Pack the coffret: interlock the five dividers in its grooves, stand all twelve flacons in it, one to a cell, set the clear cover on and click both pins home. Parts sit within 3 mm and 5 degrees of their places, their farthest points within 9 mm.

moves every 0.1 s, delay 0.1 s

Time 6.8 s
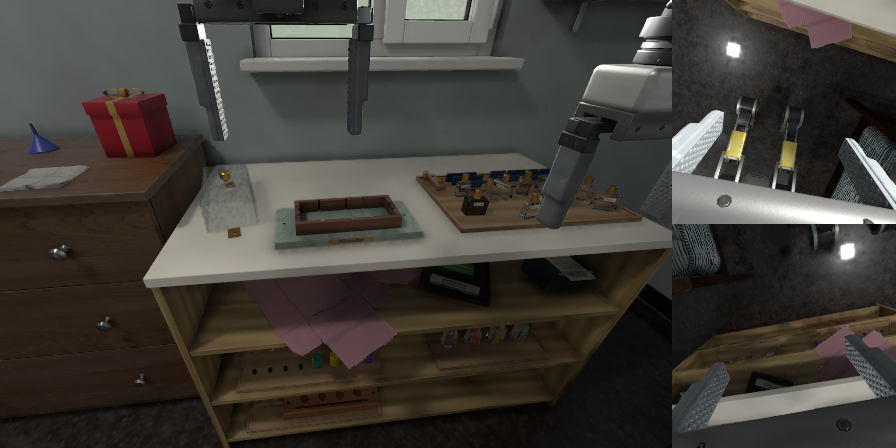C532 R565537313500600500401500485110e612492259 L489518319500600500599500515110e437478271 E491532

hold
R500497500 L500497500
R500490500e500491500 L500490500e500491500
R500482500e500482500 L500482500e500482500
R500476500e500477500 L500476500e501477500
R500474500e499477500 L500474500e502478500
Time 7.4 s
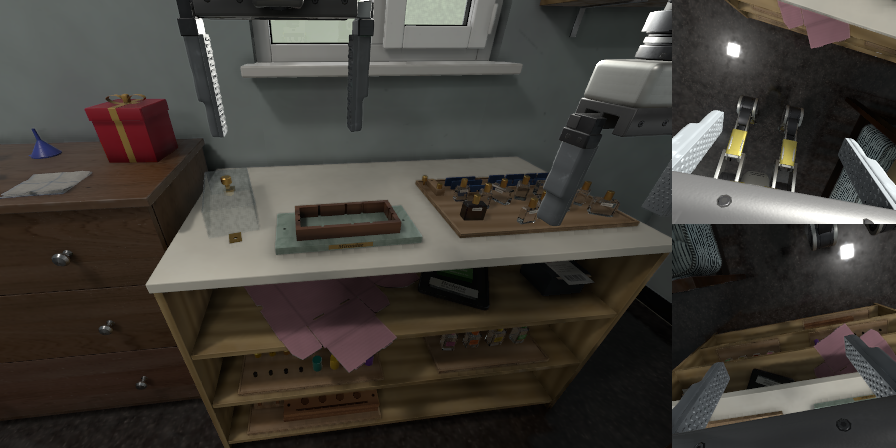C532 R565536313500600500401500485110e612493259 L489517320500600500599500515110e438479271 E491532

R500476500e499478500 L500477500e501479500
R500481500e500479500 L500480500e499480500
R500487500e502481500 L500486500e497480501
R500494500 Le498488500
hold
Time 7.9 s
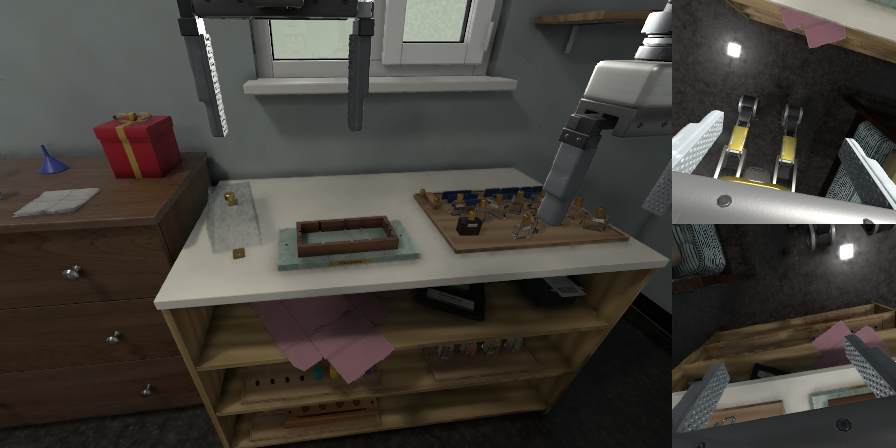C532 R565537313500600500401500485110e612492259 L489519319500600500599500515110e437478272 E491532

hold
hold
L500499500
hold
B500500496
B500500489
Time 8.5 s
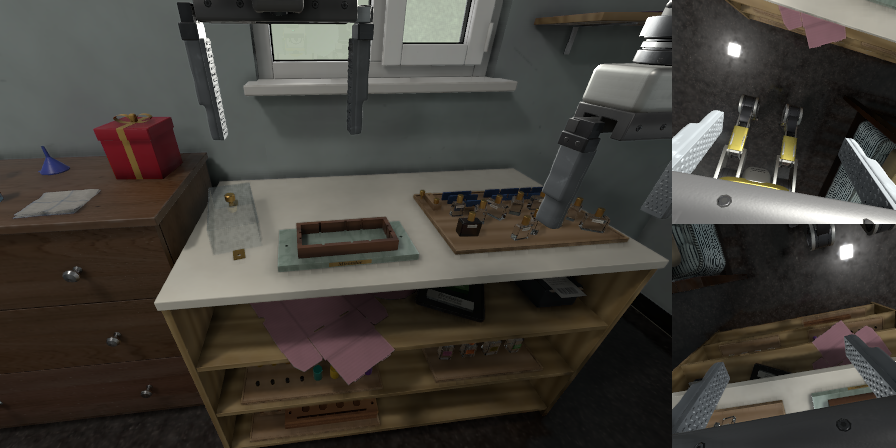C532 R565537313500600500401500485110e612492258 L489518320500600500599500515110e438478272 E491532

B500500481
B500500474
L501500500 B500500468
R501500500 B500500461
B500500454
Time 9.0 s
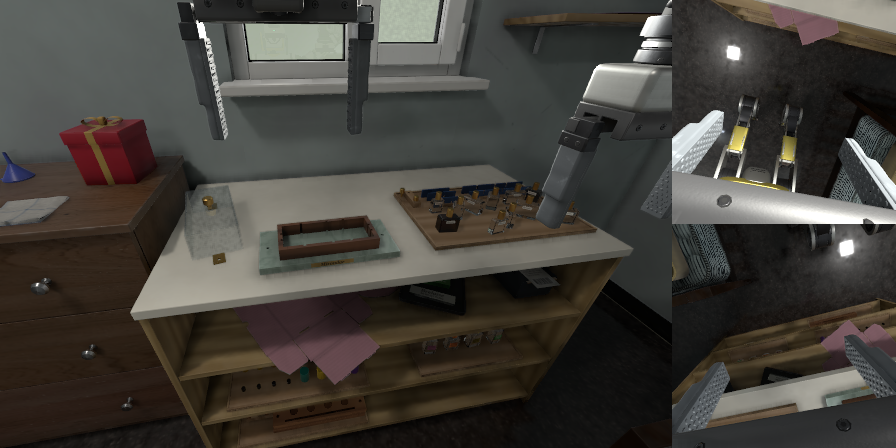C532 R565537313500600500401500485110e612492259 L489518320500600500599500515110e438478271 E491532

B500500448
B500500443
R500500499 B500500437
B500500432
B500500428
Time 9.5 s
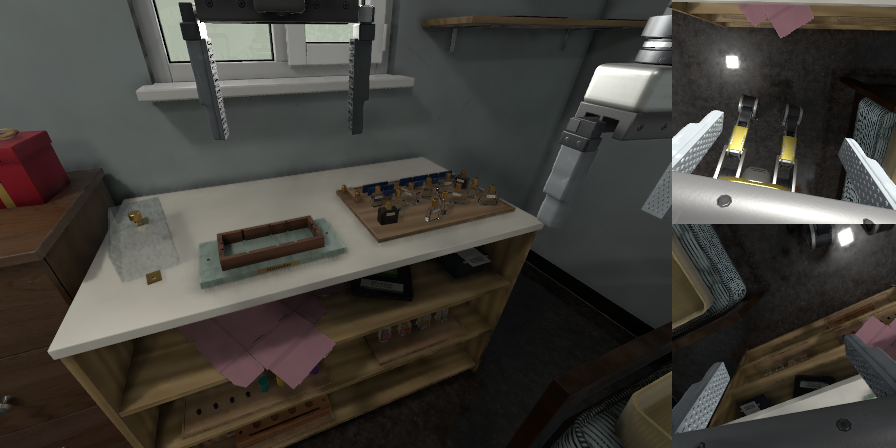C532 R565537312500600500401500485110e613492255 L489518320500600500599500515110e439478273 E491532

L501500500 B500500424
B500500421
B500500419
B500500417
B500500415
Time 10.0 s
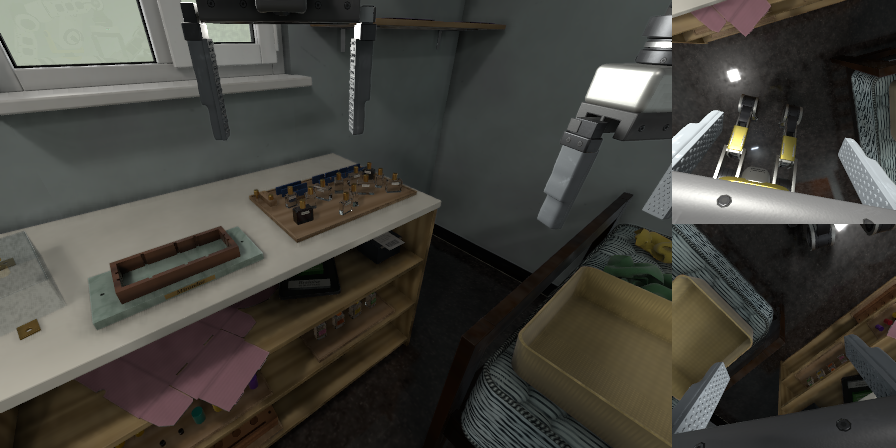C532 R565537312500600500401500485110e613492255 L490518320500600500599500515110e440478273 E491532

R501499500 B500500414
B500500415
R500500500 B500500415
B500500416
B500500418
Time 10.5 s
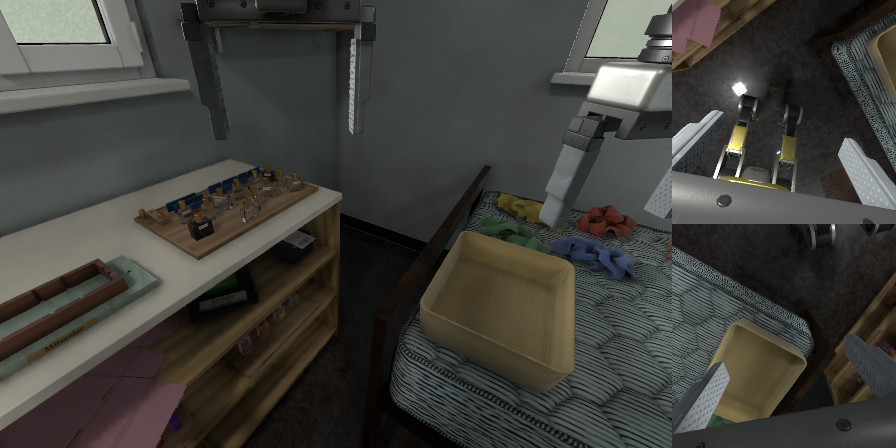C532 R565537312500600500401500485110e613492255 L490518320500600500599500515110e440478273 E491532

B500500421
B500500424
B500500428
B500500432
B500500437
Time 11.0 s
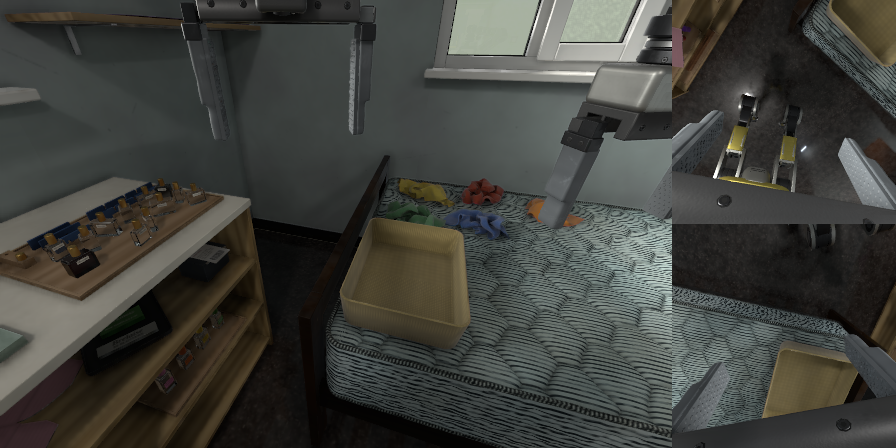C532 R565537312500600500401500485110e612492258 L490518320500600500599500515110e438478272 E491532

B500500442
L499500500 B500500447
B500500453
R499500500 B500500460
B500500467
